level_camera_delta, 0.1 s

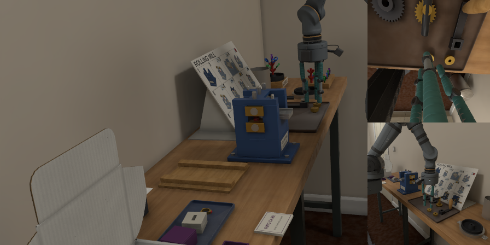R 418 452 1671, 0 100 0, -44 0 90, 37. Base. Camera 511, -3 28 96, 99 12 0

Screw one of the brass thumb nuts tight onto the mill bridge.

R500514501501500500500
